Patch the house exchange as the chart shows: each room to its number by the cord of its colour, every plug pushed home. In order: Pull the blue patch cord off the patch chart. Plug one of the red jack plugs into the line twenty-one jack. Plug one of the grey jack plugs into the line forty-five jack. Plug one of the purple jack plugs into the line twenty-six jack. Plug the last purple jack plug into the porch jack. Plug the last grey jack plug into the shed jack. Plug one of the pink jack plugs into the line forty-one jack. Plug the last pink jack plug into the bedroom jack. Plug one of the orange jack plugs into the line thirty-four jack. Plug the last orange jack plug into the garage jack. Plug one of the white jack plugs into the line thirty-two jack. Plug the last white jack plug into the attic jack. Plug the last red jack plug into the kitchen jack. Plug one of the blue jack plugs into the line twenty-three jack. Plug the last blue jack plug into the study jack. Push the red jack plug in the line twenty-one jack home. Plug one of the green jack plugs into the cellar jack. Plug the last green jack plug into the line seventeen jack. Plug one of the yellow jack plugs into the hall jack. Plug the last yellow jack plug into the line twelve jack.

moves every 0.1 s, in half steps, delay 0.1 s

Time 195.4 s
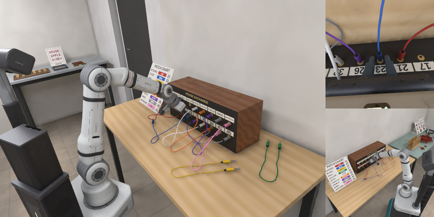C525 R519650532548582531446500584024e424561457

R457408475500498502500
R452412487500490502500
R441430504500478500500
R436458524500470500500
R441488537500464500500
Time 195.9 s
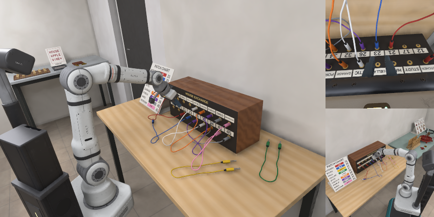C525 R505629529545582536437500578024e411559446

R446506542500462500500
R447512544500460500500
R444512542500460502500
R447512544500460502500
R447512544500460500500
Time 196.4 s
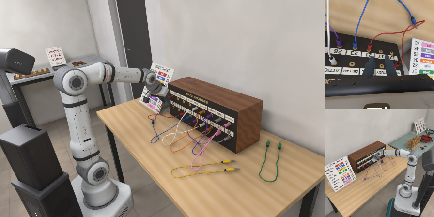C525 R491631539530582549415500552024e410559445

R447510544502462500500
R444510542502462501500
R446512542500460502500
R447512544500460500500
R447516544502462500500
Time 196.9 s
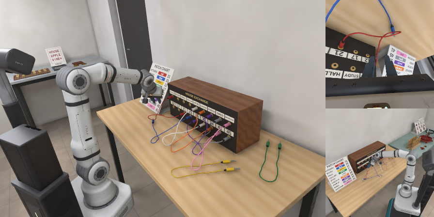C525 R477634550512582556402500520024e413559449

R450534541502464500500
R461564536500470500500
R474588529500480502500
R488598517
R496586509
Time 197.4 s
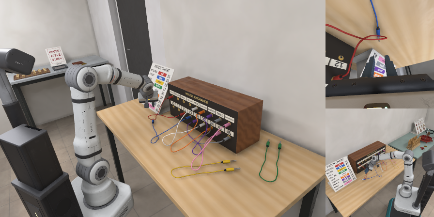C525 R466649559497582557400500495024e419561458

R499566504
R500538502
R500516500
hold
hold
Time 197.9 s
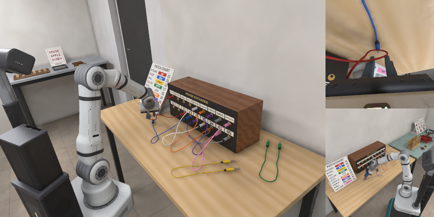C525 R466661560497582558400500495024e422562462

hold
R501512504
R504526509500502498500
R505542513
R505546511500504500500
R504542507
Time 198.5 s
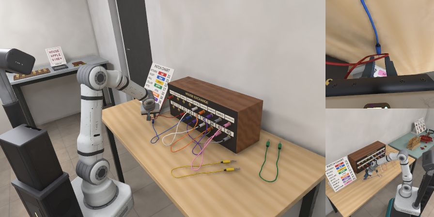C525 R467667562498582557400500496024e425564467

R503530503
R500516500
R500508500
hold
hold
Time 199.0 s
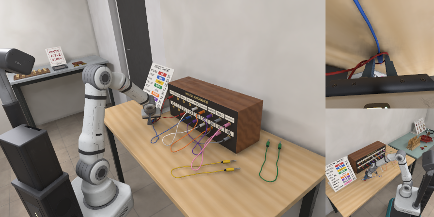C525 R467673563498582558400500497024e427565470

hold
R498504500500500500490
R498504500500500500490
R500504500500500500490
R500504500498500499490
R502504500498500499493
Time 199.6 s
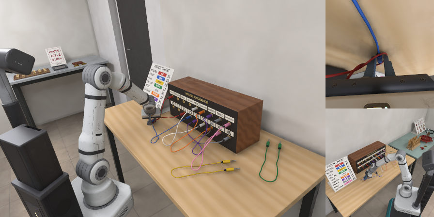C525 R467673563498582558400500497015e427565470

R502504500500500498493
R502504500500500500493
hold
hold
hold
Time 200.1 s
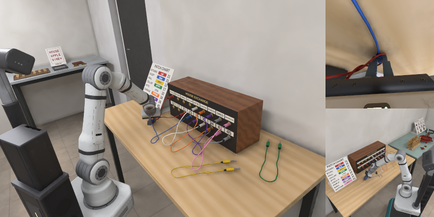C525 R467673563498582558400500497013e427565470

R502482500
R502458500
R500428498500500498500
R498414499
R500406500
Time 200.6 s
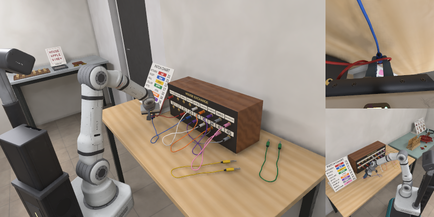C525 R467660563499582557400501497013e422562463

R500406500
R500406500
R501406498500504500500
R511418493500514500500
R520434487500526500500
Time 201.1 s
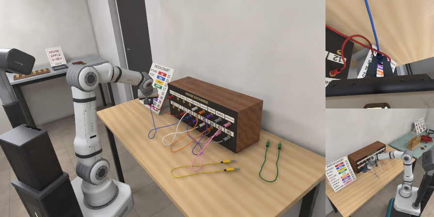C525 R468636562501582558400501501013e416560455

R524460482500534500500
R528482479500538500500
R530494479500540500500
R530496480498540499500
R530496480498540499500
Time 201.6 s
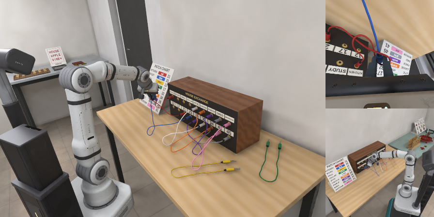C525 R475630557520582554406501534013e413559450

R530496479500540500500
R531494476500540500500
R530494479500540498500
R530496480500540498500
R532496478500540500500
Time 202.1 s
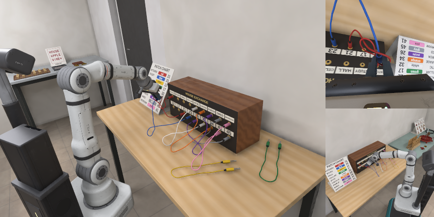C525 R483629552538581544423501564013e412559449

R532496480500540500500
R535502483500538500500
R545520500500530500500
R554538512500520500500
R548542519500510500500
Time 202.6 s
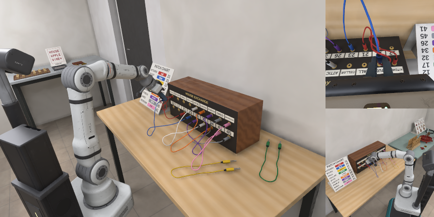C525 R494633551548582532444500583013e416560456

R533532517500504498500
R516516508
R507506503
hold
hold
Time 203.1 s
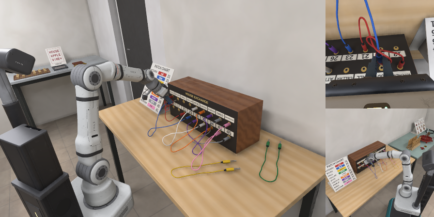C525 R498637553549581531446501584013e420561460

R508498506502500500500
R513496513503500497500
R513496513
R510498508
R512500505
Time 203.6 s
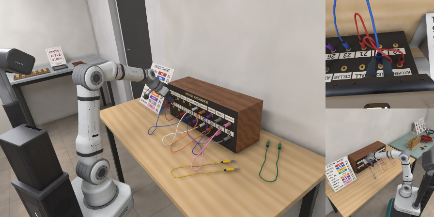C525 R500637555550580532446500584013e421562462

R516500508
R520500514
R522500513
R517500510
R510500506502500500510
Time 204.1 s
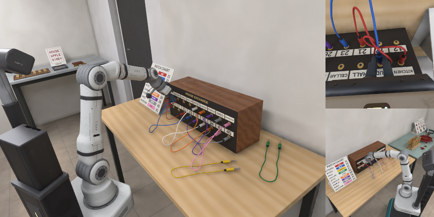C525 R504637557549581531446500584013e424563465

R505498503501500498508
R505500503501500498500
R502500501
hold
hold
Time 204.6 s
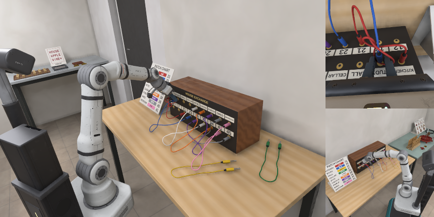C525 R505637558550580532446500584023e424563465

hold
hold
R498500499
R493500497
R491500496500498500500
R493500496
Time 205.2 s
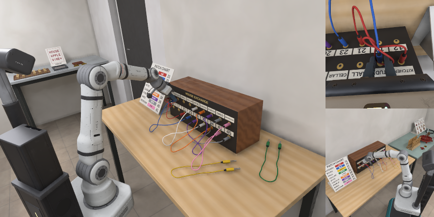C525 R504637557550580532446500584021e423563465

hold
hold
R500500500500500500490
R500500500500500500490
R500500500500500500490
R500500500500500500486
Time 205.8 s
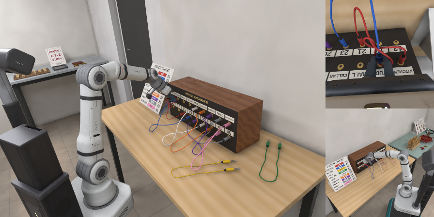C525 R504637557550580533445500584014e423563464

hold
hold
R500500502
R510500506
R519500512
R525500517
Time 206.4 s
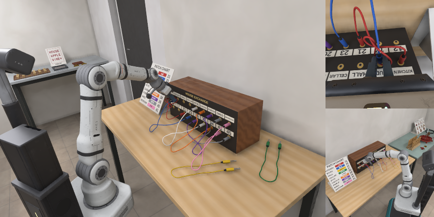C525 R504637557550581532445500584013e423563465

R527500518
R520500514
R517500510503498497500
R510500506
R503500503
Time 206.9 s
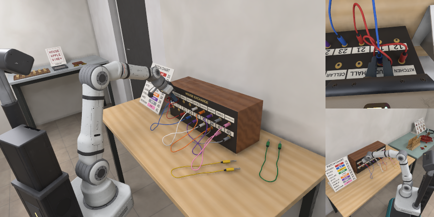C525 R506637558548582532445500584013e425564467

R502500501
hold
hold
R508500506501500498500
R514498509501500496500
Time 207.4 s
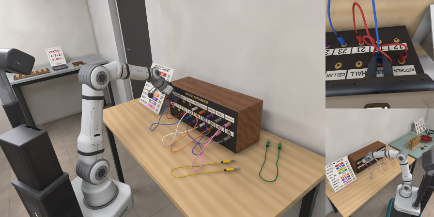C525 R506637558549581532445500584013e425563466

R517498512
R522498515
hold
hold
hold
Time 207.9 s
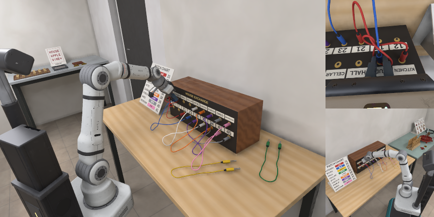C525 R507637559549581531446501584013e426564468

R515500511
R508500506
R500500502
R500500500
hold
hold
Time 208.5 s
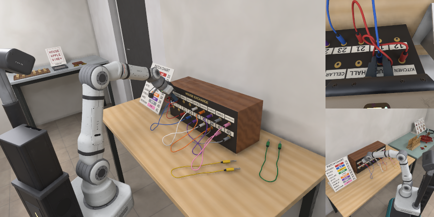C525 R507637559550580532445500584013e425563467

R488500493
R474500486502500500500
R464500478
R454500472
R452498470496500507500
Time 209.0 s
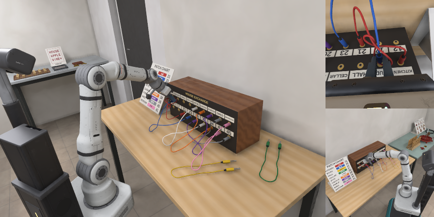C525 R501637555551580533445500584013e421562462

R452494470493500512500
R449494469490500517500
R447492465489500521500
R445492466485498524500
R445492466485498522500
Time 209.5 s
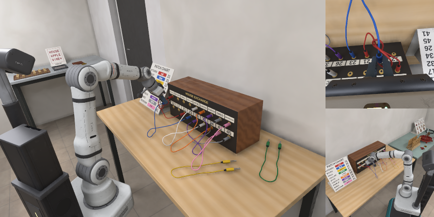C525 R489635548540588527445499584013e417560456

R445492466485500522500
R447490465487500522500
R456492471488500519500
R468494479491500514500
R483498490
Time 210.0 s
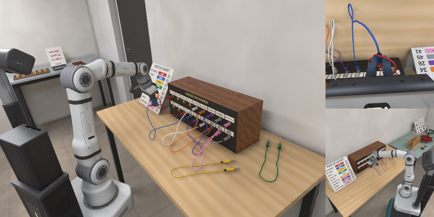C525 R476633539523596516445500583013e413559452

hold
R498498499
hold
hold
R500500500
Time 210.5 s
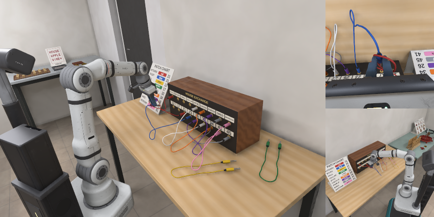C525 R475633538522596515445500583013e413559451

hold
R502496501501500498500
R505486503504500491500
R510476506508502484500
R514468509513502478500
R519464512517500475500
R522462513516500474500
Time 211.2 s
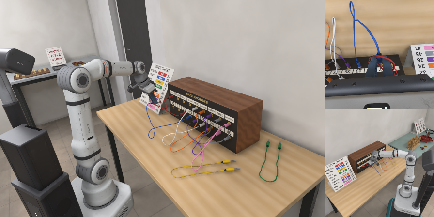C525 R478628540533592522445500584013e410559447

R534464521515500476500
R553468533512500481500
R567478542507500488500
R570492545
R563510539
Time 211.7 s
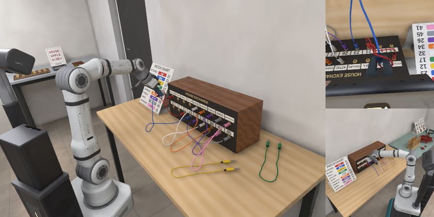C525 R488621547547583531445500584013e412559450

R546534528
R526550516
R512556507
R505552503
R502546500
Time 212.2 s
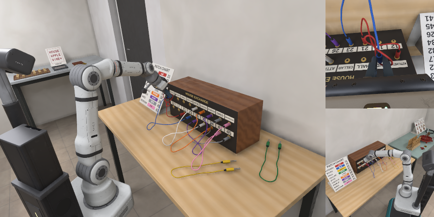C525 R498631554548582531445500584013e420561460

R502532500
R500516500
hold
hold
hold
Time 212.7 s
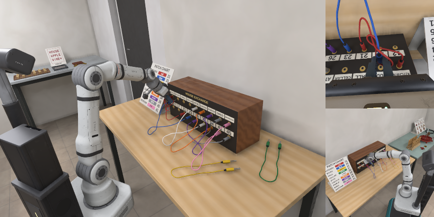C525 R499637554548582531445500584013e420562461

R481506490500494500500
R460514481500486500500
R440518471502478500500
R429524468500474500500
R422528465500470500500
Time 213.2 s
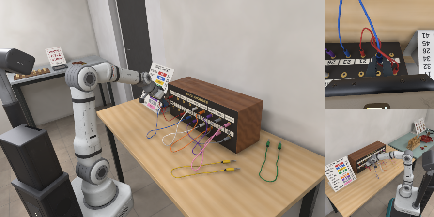C525 R488641549543582538434500575013e414560453

R422532467500470500500
R429534472500470500500
R435536476500468502500
R444538480500468502500
R451540483500470502500
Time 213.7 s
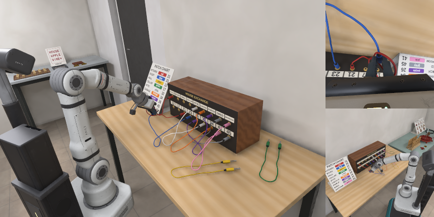C525 R470649541532581549416500554013e407559442

R456544488498470500500
R459546491500470500500
R461546493500470502500
R463546492500470502500
R468550493500474500500
